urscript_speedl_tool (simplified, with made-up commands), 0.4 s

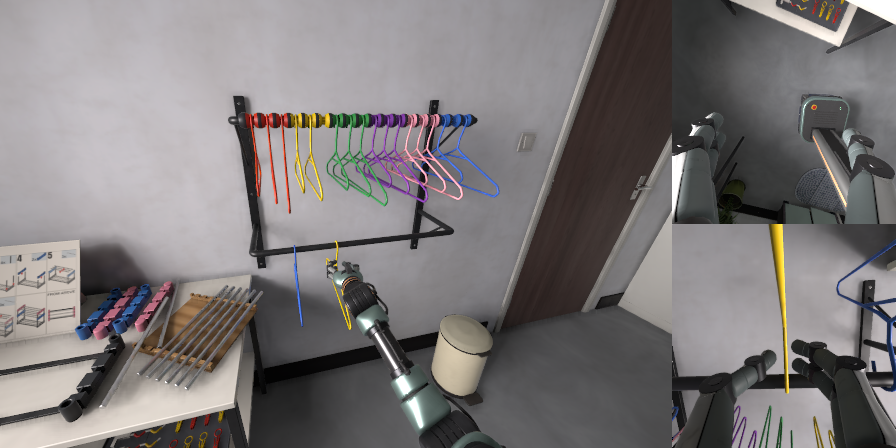R 14 460 715, -21 17 96, -98 1 -21, 16, tips 0 -17 146, 12 16 147, -12 16 147. L -494 290 -36, 0 100 0, 87 0 50, 126, tips 0 75 145, 12 -74 147, -12 -74 147. Base. Head -30 23. Camera 642, 0 39 92, 100 0 0

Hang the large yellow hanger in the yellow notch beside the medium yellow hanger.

right: speedl(in_tool([0.023, -0.004, 0.055, 0.00, -0.01, 0.00]), a=5)
right: rq_move(222)
right: set_thumb([0.000, 0.000, 0.000])
right: set_index([0.000, 0.000, 0.000])
right: set_middle([0.000, 0.000, 0.000])
left: speedl(in_tool([0.001, 0.000, 0.000, 0.00, 0.00, 0.00]), a=5)
left: rq_move(0)
left: set_thumb([0.000, 0.000, 0.000])
left: set_index([0.000, 0.000, 0.000])
left: set_middle([0.000, 0.000, 0.000])
set_base([0.000, 0.000, 0.000])
set_head([0.00, 0.00])
